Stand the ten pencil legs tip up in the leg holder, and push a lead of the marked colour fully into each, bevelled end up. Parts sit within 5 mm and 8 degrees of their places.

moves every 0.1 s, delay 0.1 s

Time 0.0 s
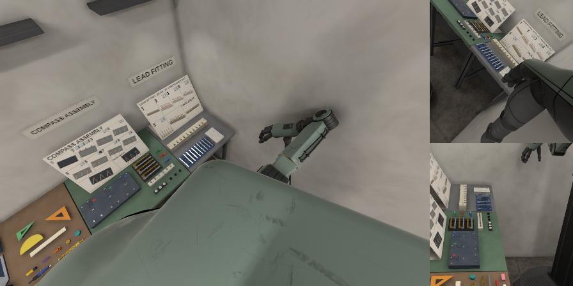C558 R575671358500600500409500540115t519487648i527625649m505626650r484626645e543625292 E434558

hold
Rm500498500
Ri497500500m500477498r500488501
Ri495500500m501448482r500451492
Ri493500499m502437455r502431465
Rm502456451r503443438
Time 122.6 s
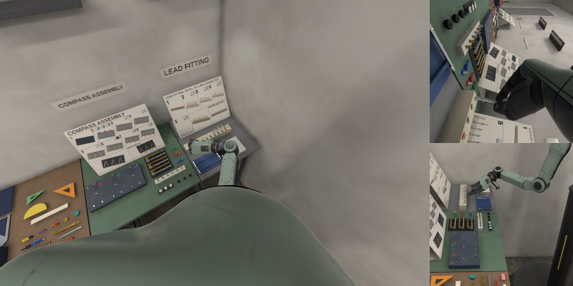C556 R463691380451550571413478456000t520547648i522566650m508554576r487552568e504659271 E514556

R493506512507498499500
R497503504
Rt501508498i501491497
R500500500500500500500t501504499i501494498
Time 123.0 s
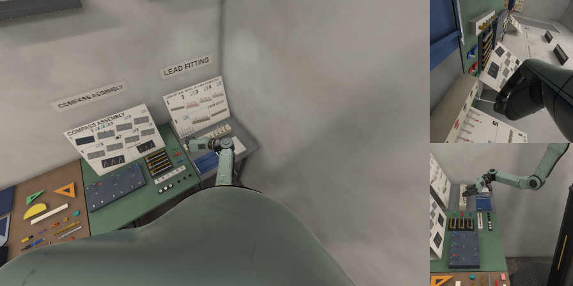C556 R458693387448541575415486449000t520547648i522566650m508554576r487552568e504657277 E514556

Ri501495498m500499502r500499502
Rm500499503r500499503
Rm500499503r500499503
R501501500t501504499m500500502
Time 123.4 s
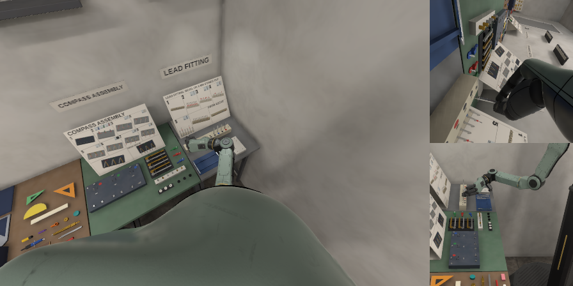C556 R458693387448541575415486449000t519547649i522566650m508553578r487551569e504657277 E514556

R501502500
R500504500
R500505500
R500505500
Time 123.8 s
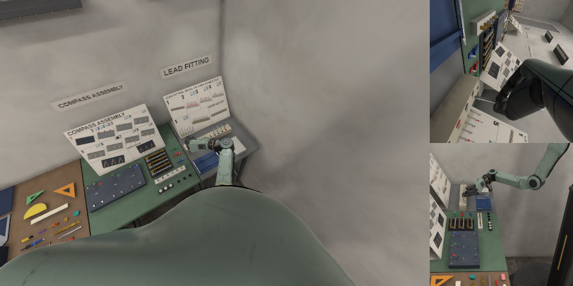C556 R458694387448541575415486449000t519546649i522566650m508553580r487551571e504657278 E514556

R500505500
hold
hold
R500500500
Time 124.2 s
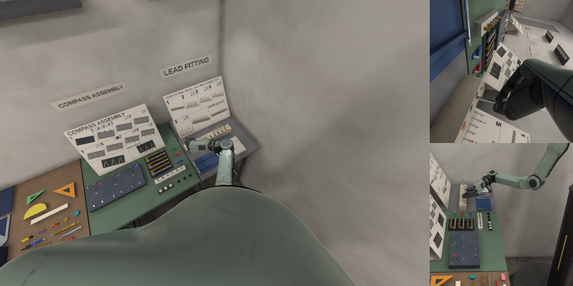C556 R458696387448541575415486449000t520546649i522566650m508553580r487551571e504657278 E514556

hold
R499501501
R499503501
R500507501
R501511500
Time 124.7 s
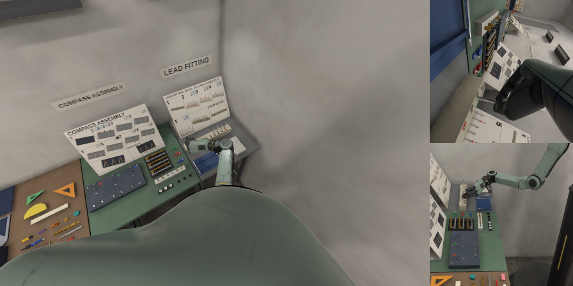C556 R458696387448541575415487449000t520546649i522566650m508553580r487551571e504657278 E514556

R500514500
R500512501
R500509501t501504499i500497499m500500501
Rt500501500i500499500
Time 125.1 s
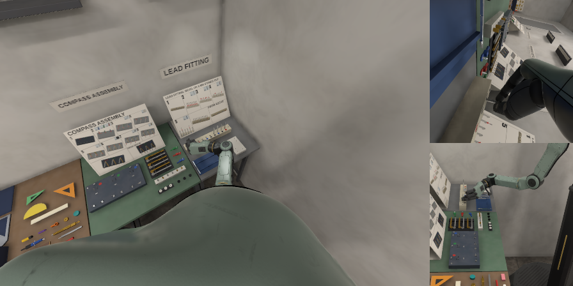C556 R458702387448540575415486449000t520546649i522566650m508553580r487551571e504656280 E514556

R500501500t500499500i500501500m500500499
Rm500500499
Rt500499500
Rt500499500i500501500
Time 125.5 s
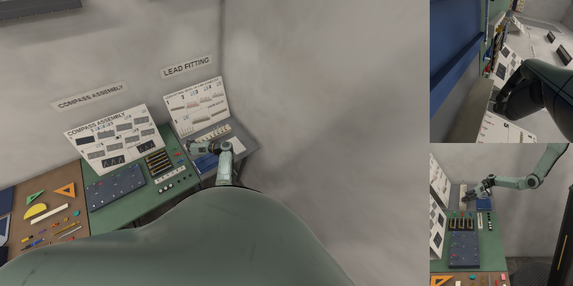C556 R458703388448541575415486449000t519545649i522568650m508553580r487551571e504656281 E514556

Rt500497500i499503500
R500500500
Ri500501500m500500503r500499503
Rm500498505r500498505
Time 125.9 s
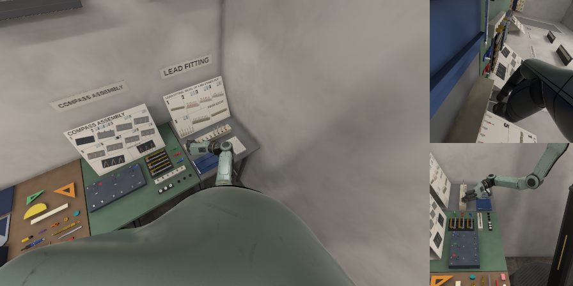C556 R458703388448541575415486449000t519542649i521570650m508553580r487550571e504656281 E514556

Rm500499505r500499506
Rm500499504r500499505
Rm500500503
Ri499501500m500500503r500500502
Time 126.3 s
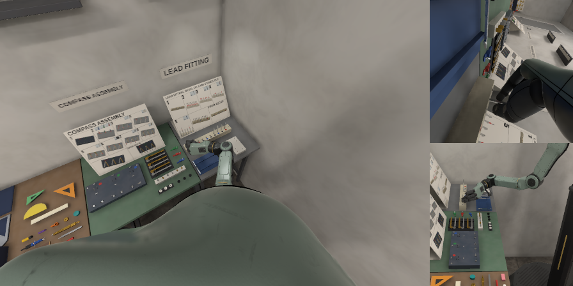C556 R458703388448541575415486449000t519542649i522570650m508551586r487548578e504656281 E514556

Rr500500501
Rm500501502
R499498500497500498500
R499496500493500496500
R499494501490500494500
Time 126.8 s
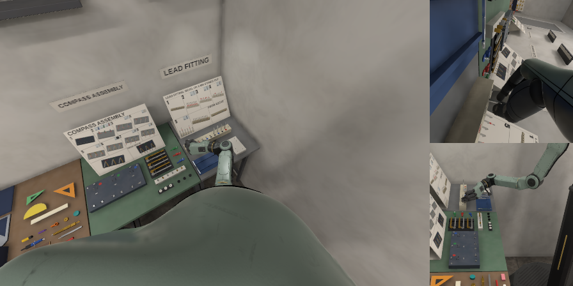C556 R458702388449544574415487449000t519542649i521571650m508552589r487548580e504656280 E514556

R499492501488500492500
R499492502486500491500
R498493502484500490500
R498493503480500488500
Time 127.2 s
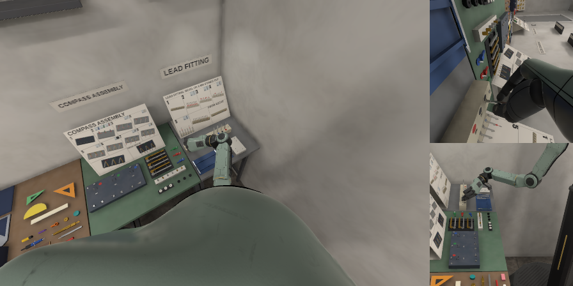C556 R458700388456563563413488452000t519542649i521571650m508552589r487548580e503655283 E514556

R497494505476500486500
R497495506474500485500
R496496506474500485500
R497497505476500486500
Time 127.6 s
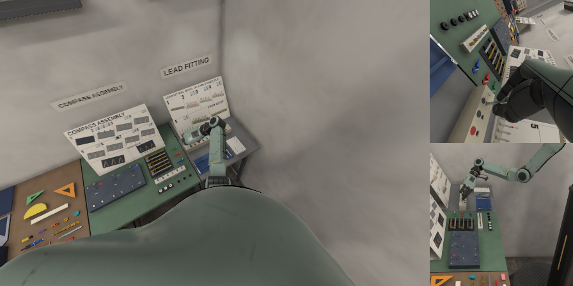C556 R457699388472589536411490456000t519542649i521571650m508552589r487548580e500648297 E514556

R497497505478500487500
R498497503483500490500
R499498502489500493500
R499499500494500496500
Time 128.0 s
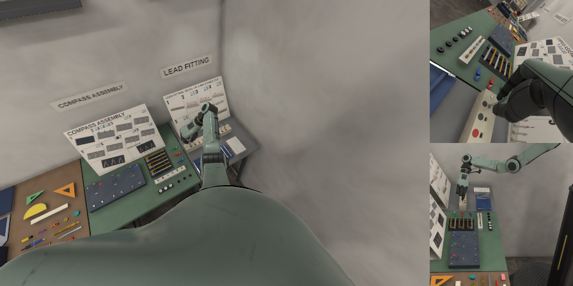C556 R457699389489599508409493459000t519542649i521571650m508552589r487548580e496634316 E514556

hold
hold
hold
Rt500501500i500499500
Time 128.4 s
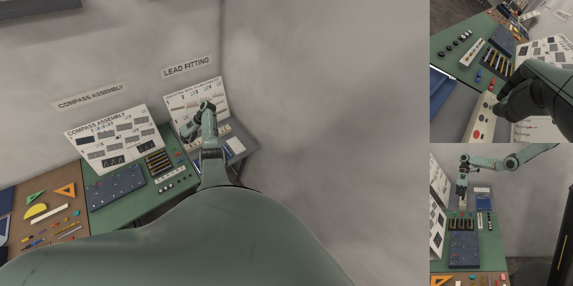C556 R457698389491599504409494459000t519542649i521571650m508552589r487548580e494630319 E514556

Rt500505500i500496500
Rt500506500i500495500
Rt500505500i501494500
Rt500501500
Rt501504498i501495498
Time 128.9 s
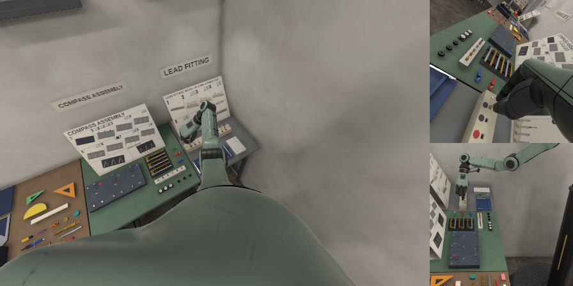C556 R457698389491599505409494459000t519546649i522567651m508552589r487548580e495630319 E514556

Rt501509497i501492497m500500497r500500497
Rt501512496i501491496m500500496r500500496
Rm500500496
Ri502490497m500500496r500500497
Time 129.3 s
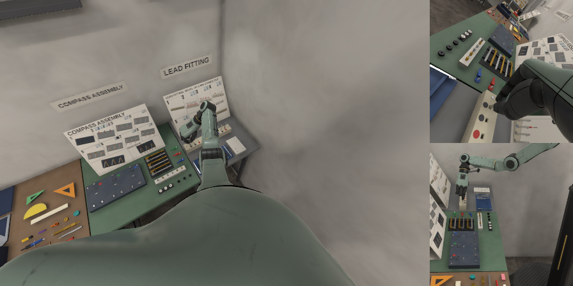C556 R457698389491599505409494459000t519547649i522566650m508553586r487548577e495630319 E514556

R500497501m500500496r500500497
R500494501t502510497m500500496r500500497
R500490500m500500496r500501497
R500487499i501490496m500500496r500501497
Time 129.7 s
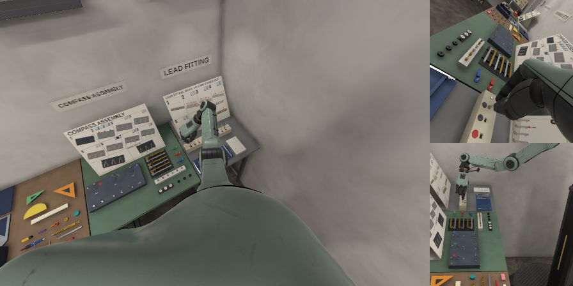C556 R457697389491599505409494459000t519547649i522566651m508553581r487548573e495630319 E514556

R500487500
R500489500m500501497r500501497
R500494500
R500498500
